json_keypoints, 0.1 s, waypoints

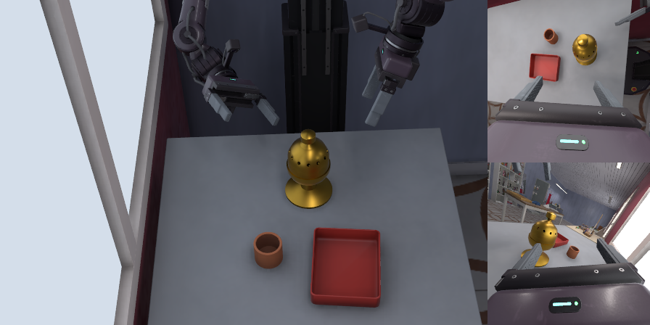R 310 -152 993, 89 45 7, 36 -79 50, 110. L 406 81 1107, 25 -39 -89, -96 5 -29, 102. Camera 1510 -74 2175, -67 -6 -74, -1 100 -7
{"right": {"points": [203.1, -206.3, 984.6, 286.9, -101.3, 960.4, 333.1, -203.6, 1026.1]}, "left": {"points": [376.0, 127.8, 1212.9, 348.1, 84.2, 1088.7, 464.6, 78.6, 1124.3]}}

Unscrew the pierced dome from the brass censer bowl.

{"right": {"points": [207.0, -192.9, 968.1, 278.1, -77.7, 950.4, 341.3, -183.9, 990.7]}, "left": {"points": [385.7, 75.1, 1205.0, 354.6, 69.7, 1074.2, 459.8, 18.1, 1108.2]}}
